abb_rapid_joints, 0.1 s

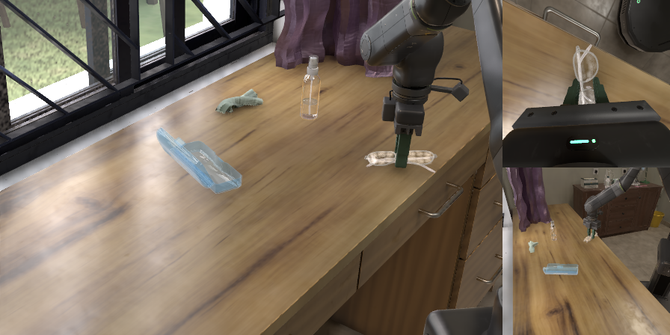R joints 84 54 75 0 51 111, 53 -574 21, 0 0 -100, 27 96 0, 25. Torso joints 387. Camera 588 720 768, -17 -85 -50, -99 17 4
MoveAbsJ [84.1,54.1,74.7,-0.1,51.2,111.3], vmax, fine, tool0;
g_MoveTo 25.2;
Set_torso [386.6];

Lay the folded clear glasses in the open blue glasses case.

g_MoveTo 23.7;
